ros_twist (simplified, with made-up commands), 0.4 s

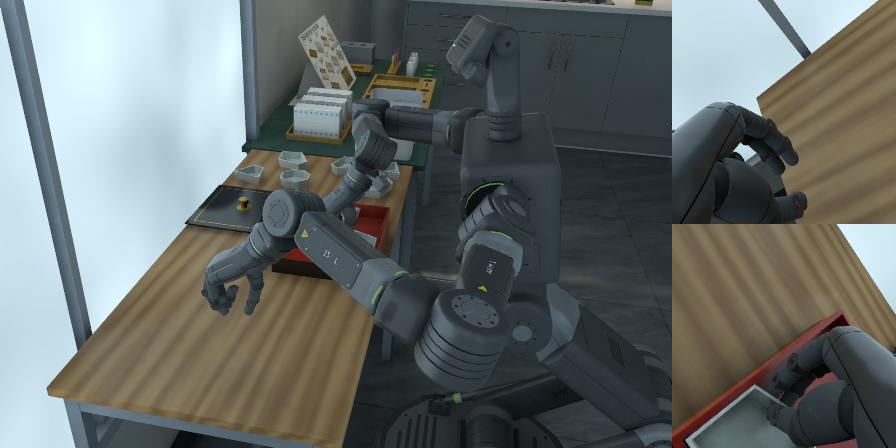R 366 -11 80, -15 -7 -99, 90 40 -16, 0, tips 15 40 124, 24 53 125, 6 52 125, -10 43 56, -22 42 51. L 466 374 166, 0 0 -100, -100 0 0, 23, tips 16 -28 125, 24 -66 125, 6 -66 125, -10 -41 66, -21 -39 59. Base. Camera 146 1173 797, 17 -86 -49, -98 -21 2

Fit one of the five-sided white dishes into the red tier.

right_twist: {linear: {x: 0.000, y: 0.000, z: -0.024}, angular: {x: 0.00, y: 0.00, z: 0.00}}
right_gripper: {position: 0.000}
right_thumb: {thumb_x: 0.000, thumb_y: 0.000, thumb_z: 0.000}
right_index: {index_x: 0.000, index_y: 0.000, index_z: 0.000}
right_middle: {middle_x: 0.000, middle_y: 0.000, middle_z: 0.000}
right_ring: {ring_x: 0.000, ring_y: 0.000, ring_z: 0.000}
right_little: {little_x: 0.000, little_y: 0.000, little_z: 0.000}
left_twist: {linear: {x: 0.000, y: 0.000, z: 0.000}, angular: {x: 0.00, y: 0.00, z: 0.00}}
left_gripper: {position: 0.023}
left_thumb: {thumb_x: 0.000, thumb_y: 0.000, thumb_z: 0.000}
left_index: {index_x: 0.000, index_y: 0.000, index_z: 0.000}
left_middle: {middle_x: 0.000, middle_y: 0.000, middle_z: 0.000}
left_ring: {ring_x: 0.000, ring_y: 0.000, ring_z: 0.000}
left_little: {little_x: 0.000, little_y: 0.000, little_z: 0.000}
cmd_vel: {linear: {x: 0.000, y: 0.000}, angular: {z: 0.000}}
